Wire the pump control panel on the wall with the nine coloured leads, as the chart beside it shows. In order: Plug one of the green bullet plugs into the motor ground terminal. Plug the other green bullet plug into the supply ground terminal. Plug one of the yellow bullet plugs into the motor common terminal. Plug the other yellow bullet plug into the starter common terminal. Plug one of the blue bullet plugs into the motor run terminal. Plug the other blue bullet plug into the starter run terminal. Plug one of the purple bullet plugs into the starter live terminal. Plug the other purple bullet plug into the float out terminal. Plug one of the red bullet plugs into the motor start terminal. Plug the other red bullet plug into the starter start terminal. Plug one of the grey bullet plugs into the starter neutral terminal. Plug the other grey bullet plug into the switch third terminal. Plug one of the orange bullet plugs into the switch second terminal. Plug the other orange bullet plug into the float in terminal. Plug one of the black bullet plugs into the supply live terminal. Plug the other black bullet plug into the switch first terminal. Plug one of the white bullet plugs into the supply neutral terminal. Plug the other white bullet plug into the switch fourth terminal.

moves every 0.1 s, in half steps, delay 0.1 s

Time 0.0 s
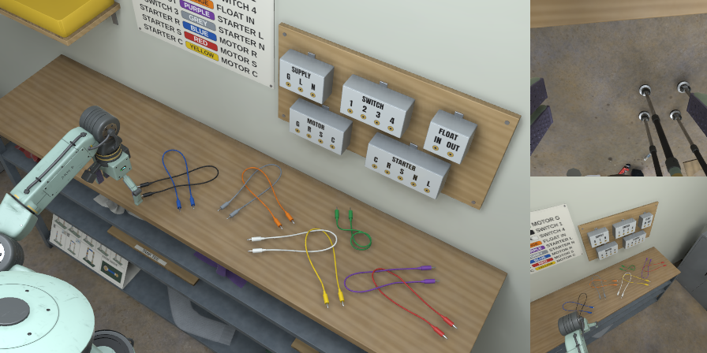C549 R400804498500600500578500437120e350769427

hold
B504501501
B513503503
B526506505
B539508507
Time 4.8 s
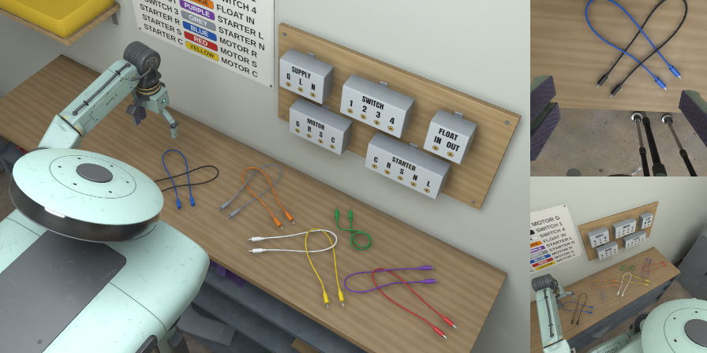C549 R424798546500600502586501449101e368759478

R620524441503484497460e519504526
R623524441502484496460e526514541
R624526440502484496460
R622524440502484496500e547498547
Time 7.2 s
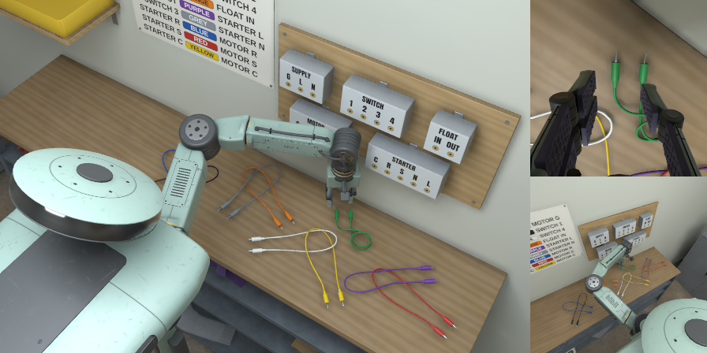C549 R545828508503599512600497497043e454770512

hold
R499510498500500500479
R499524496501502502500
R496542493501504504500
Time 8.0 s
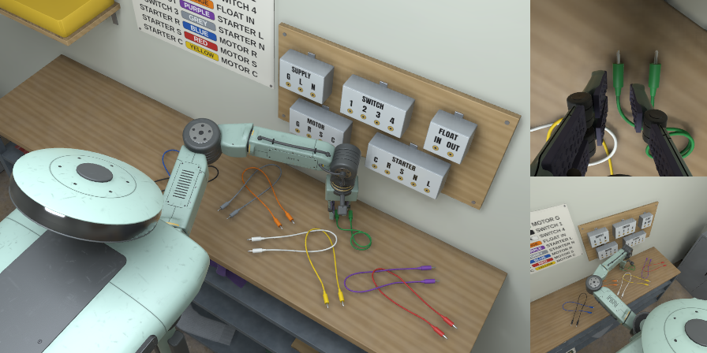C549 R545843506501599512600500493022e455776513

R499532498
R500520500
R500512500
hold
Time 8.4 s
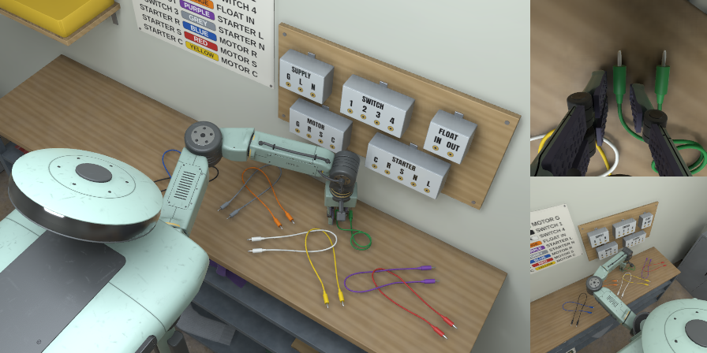C549 R544846505501599512600500492022e455778514

hold
R500512500500500500478
R500510500
hold
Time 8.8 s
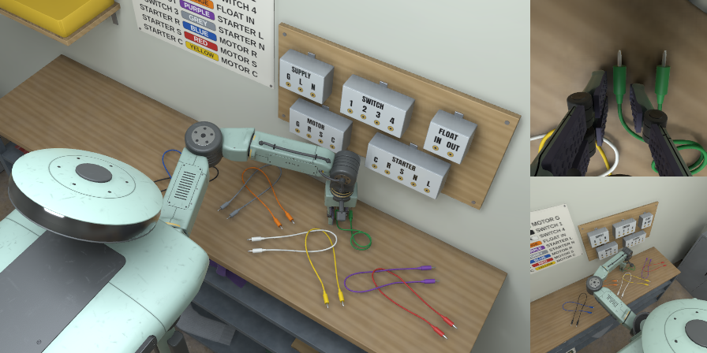C549 R544846505500599512600501492019e455778514

R503508500
hold
hold
hold
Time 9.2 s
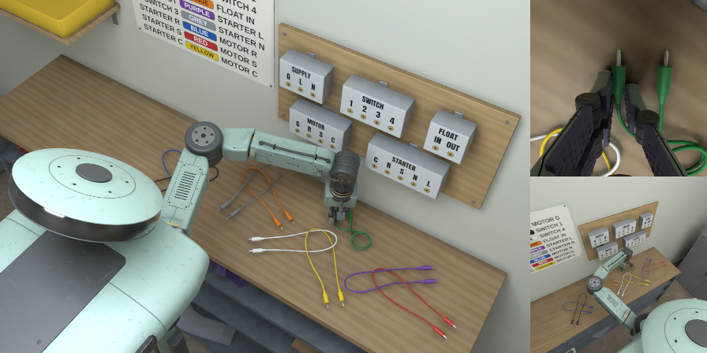C549 R544846505500599512600501492011e455778514

hold
R504496499
R502482496
R494460490502502499500
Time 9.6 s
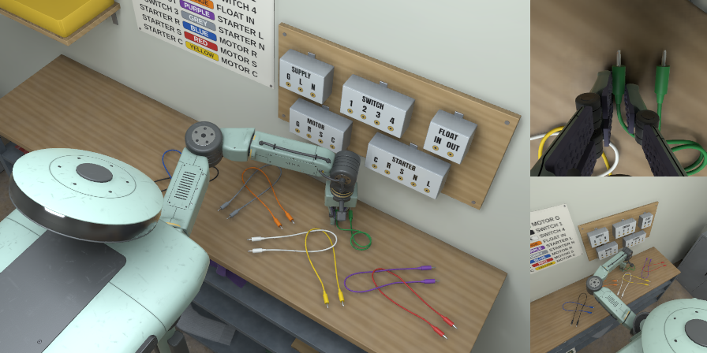C549 R545845505500599512600500492011e455778514

R485442479500504500500e486464496
R470436458500510500500e473458496
R455434441499516498500e461458497
R447428443500520497500
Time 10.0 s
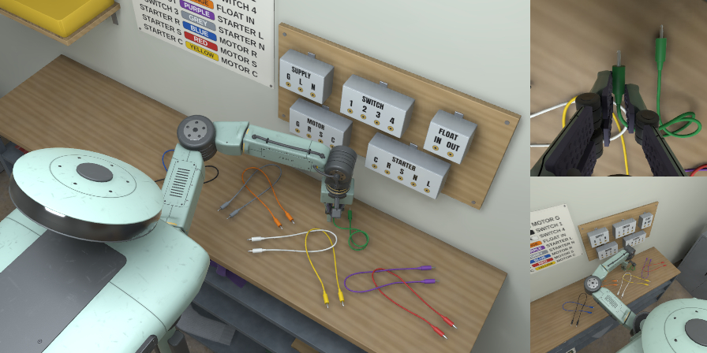C549 R538832497503599513599499485011e449770513

R441414455500524494500
R440402472502524493500
R440392485501524492500e424466491
R443388491502526490500e424468488
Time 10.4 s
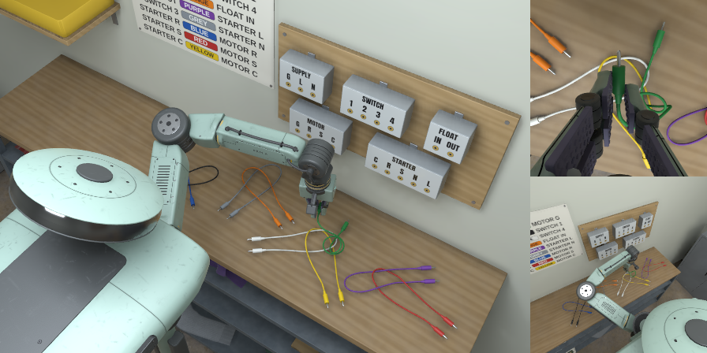C549 R526811490511598513594493468011e434762512

R444388492505526491500
R444392492505524491500
R445392494505522491500
R449402496504518492500e453484485
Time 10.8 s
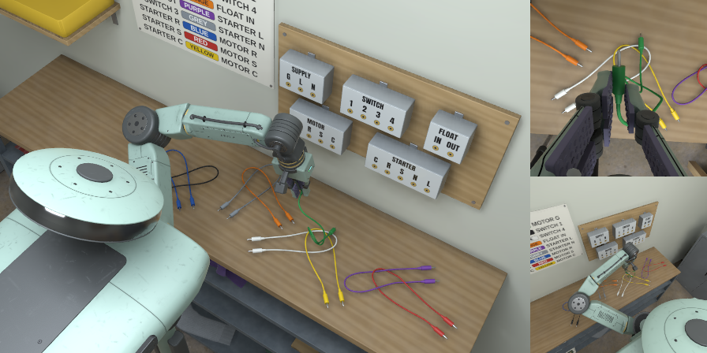C549 R514788488522596514586488451011e420758509

R454410495504512492500
R459420495502508493500
R463428497502506493500
R465434498501504492500
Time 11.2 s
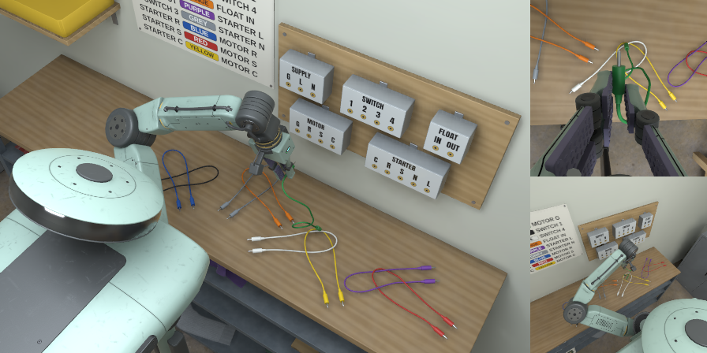C549 R504770487529595515582484445011e413756506

R464444501499502493500
R464468510500502497500
R464494522500502503500
R460518536499500517500e474500491
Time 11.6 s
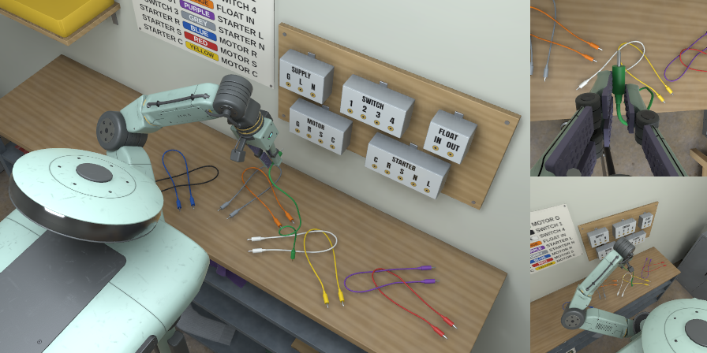C549 R497763489532594514580482443011e407757505

R462534548496498529500e474474478
R479544562497498534500e494474484
R502548571498498528500e521492503
R527552576500498516500e535510517
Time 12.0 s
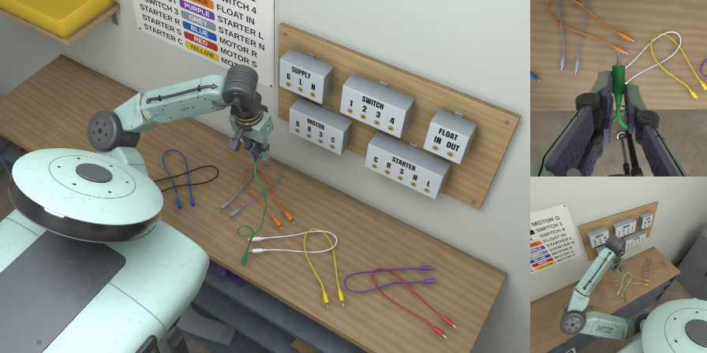C549 R492771502511599512583498444011e406754503

R545552575e536520522
R548550569503500500500e534524521
R542544559e530524520
R536536548e526518515
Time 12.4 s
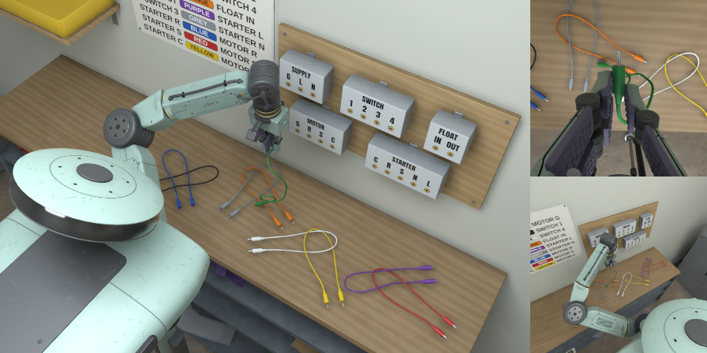C549 R501782517507599512583500445011e414758508

R531526540e522512510
R522514529
R514506517
R506502508
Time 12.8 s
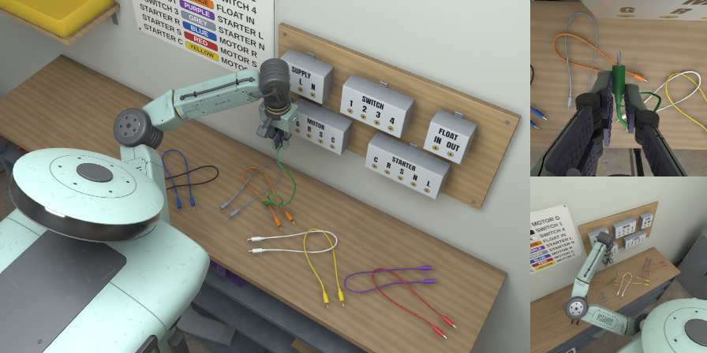C549 R506786523508599512583500445011e418760509

hold
hold
hold
hold
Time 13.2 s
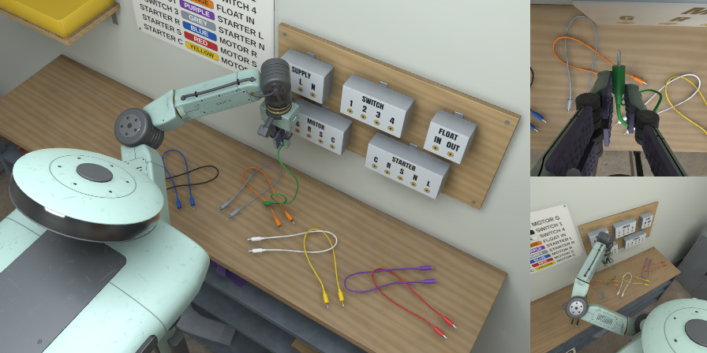C549 R506786523508599513583500445011e418760510

hold
hold
hold
hold
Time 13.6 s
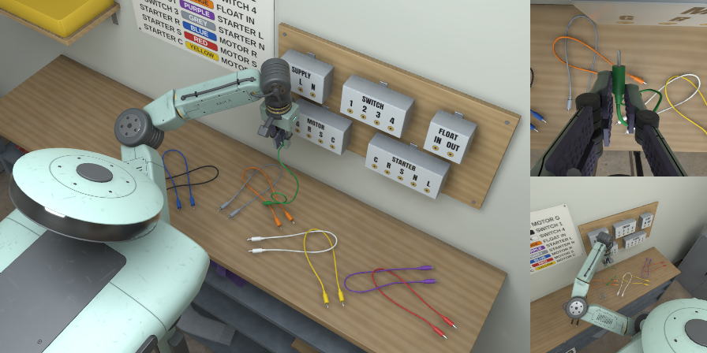C549 R506786523508599513583500445011e418760510

R507502505
R512504511
R515504511
R512504511
R506502508
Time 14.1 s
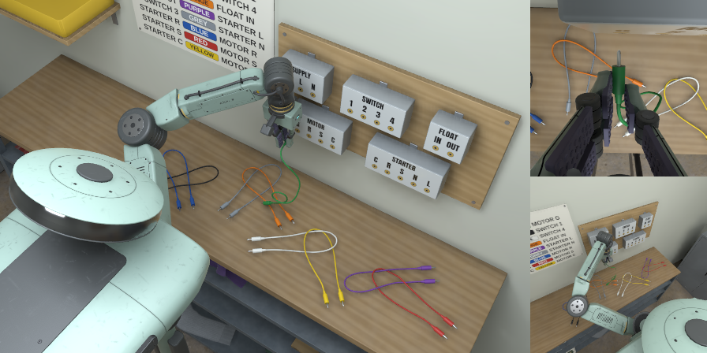C549 R508786525508599512583500445011e420761510

hold
R501500502
hold
hold
R503500503
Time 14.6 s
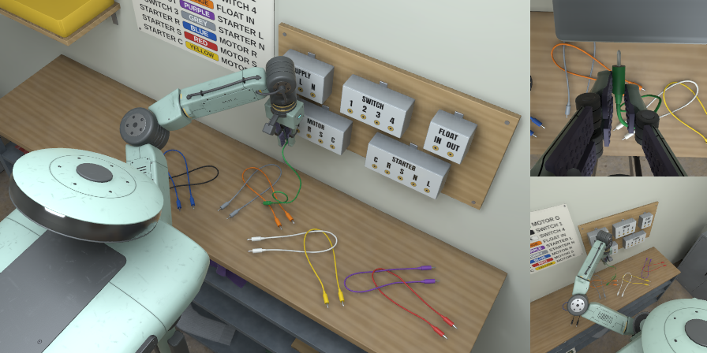C549 R509787526508599513583500445011e421761510

R505500506
R506500508
R506500510
R506500510503500497500
